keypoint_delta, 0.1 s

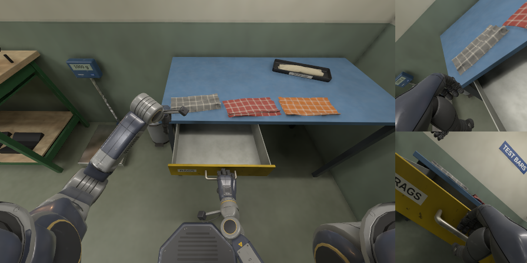R 104 687 254, 1 82 57, 1 -57 82, 27, tips 15 25 124, 20 66 125, 4 67 125, -13 67 121, -28 71 109. L -132 502 424, 0 100 0, 2 0 -100, 56, tips 15 -11 124, 21 -82 125, 4 -82 125, -13 -82 122, -28 -85 109. Base. Head 0 52. Camera 1463, 0 79 61, 100 0 0

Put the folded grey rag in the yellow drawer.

R500499498500497503500503496t500501501i501500500m500500500r500500500l500500500 L500500500t500500500i500501500m500500500r500500500l500501500 B500500500
